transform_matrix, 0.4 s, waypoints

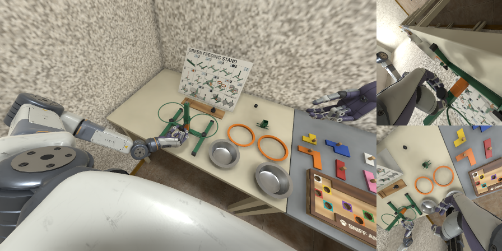R 560 -225 1186, -32 88 -34, 12 -32 -94, 32, tips 15 23 124, 24 70 126, 7 70 125, -10 40 66, -21 39 60. L 445 216 948, 100 -4 0, 4 97 25, 25, tips 15 -24 124, 24 -65 125, 6 -63 125, -10 -41 61, -21 -40 55. Base. Head 24 54. Camera 116 29 1493, 54 24 -81, 41 -91 0
right matrix: 0.939 0.117 -0.324 0.560 0.344 -0.323 0.882 -0.225 -0.001 -0.939 -0.343 1.186; gripper: 0.032; thumb: 0.015 0.023 0.124; index: 0.024 0.070 0.126; middle: 0.007 0.070 0.125; ring: -0.010 0.040 0.066; little: -0.021 0.039 0.060
left matrix: 0.014 0.040 0.999 0.445 0.249 0.968 -0.043 0.216 -0.968 0.249 0.004 0.948; gripper: 0.025; thumb: 0.015 -0.024 0.124; index: 0.024 -0.065 0.125; middle: 0.006 -0.063 0.125; ring: -0.010 -0.041 0.061; little: -0.021 -0.040 0.055
base: 0.000 0.000 0.000
head: 0.423 0.938

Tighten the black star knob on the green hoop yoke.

right matrix: 0.939 0.117 -0.324 0.560 0.344 -0.324 0.881 -0.224 -0.002 -0.939 -0.344 1.186; index: 0.024 0.071 0.126
left matrix: 0.035 0.034 0.999 0.445 0.721 0.691 -0.049 0.217 -0.692 0.722 0.000 0.946; gripper: 0.011; thumb: 0.016 -0.033 0.122; index: 0.023 -0.060 0.124; middle: 0.006 -0.059 0.123; ring: -0.010 -0.041 0.058; little: -0.021 -0.041 0.052
